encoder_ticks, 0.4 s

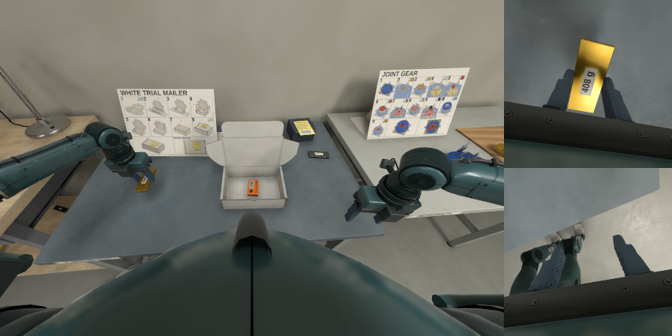R joints 82 81 -101 134 75 -78 59, 299 -306 161, 0 -1 -100, -8 -100 1, 68. L joints 55 64 -68 91 73 -77 28, 470 389 110, 7 1 -100, 3 -100 -1, 40. Torso joints 478. Base. Head 0 50. Camera 107 0 601, 64 0 -77, 0 -100 0
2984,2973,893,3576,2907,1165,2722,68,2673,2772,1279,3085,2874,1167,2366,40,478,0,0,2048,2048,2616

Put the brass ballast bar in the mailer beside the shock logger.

2984,2974,893,3577,2907,1165,2721,68,2749,2688,1254,3184,2861,1070,2535,30,478,0,0,2048,2048,2616
